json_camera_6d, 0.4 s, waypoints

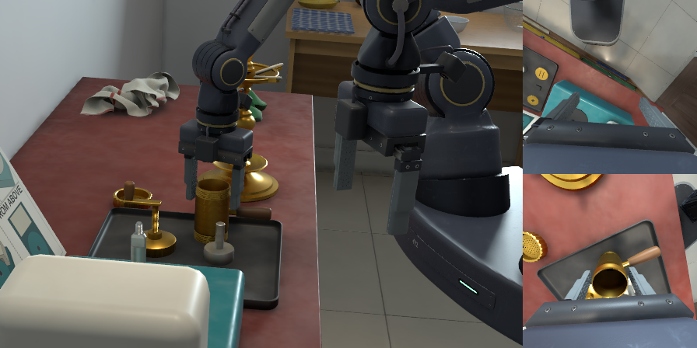R -80 37 1437, -7 92 38, 93 20 -32, 69. L 118 28 954, -7 92 38, 39 37 -84, 110. Base. Camera 656, 7 -92 -37
{"right": {"position": [-0.080, 0.037, 1.437], "rotation": [0.371, -0.330, 0.868, 0.926, 0.200, -0.320], "gripper": 0.069}, "left": {"position": [0.118, 0.028, 0.954], "rotation": [0.918, -0.089, 0.386, 0.390, 0.371, -0.843], "gripper": 0.110}, "base": [0.000, 0.000, 0.000]}

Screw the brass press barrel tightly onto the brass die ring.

{"right": {"position": [-0.080, 0.037, 1.436], "rotation": [0.371, -0.330, 0.868, 0.926, 0.201, -0.320], "gripper": 0.027}, "left": {"position": [0.118, 0.028, 0.954], "rotation": [0.918, -0.088, 0.386, 0.390, 0.371, -0.843], "gripper": 0.110}, "base": [0.000, 0.000, 0.001]}
